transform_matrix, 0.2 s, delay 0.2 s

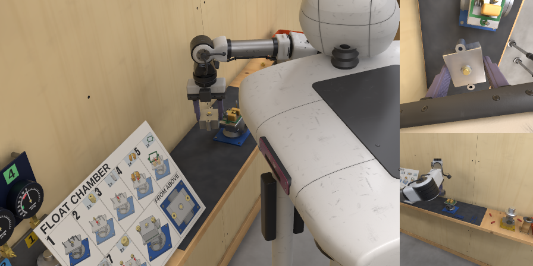R 635 182 135, -1 0 -100, -35 -94 1, 57. Base. Camera -643 448 1004, 80 -14 -58, -25 -96 -10
matrix: 0.936 -0.351 -0.006 0.635 -0.351 -0.936 -0.004 0.182 -0.004 0.005 -1.000 0.135; gripper: 0.057
base: 0.000 0.000 0.000

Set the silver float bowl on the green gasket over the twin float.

matrix: 0.775 -0.632 -0.004 0.684 -0.632 -0.775 0.001 0.112 -0.004 0.001 -1.000 0.160; gripper: 0.048
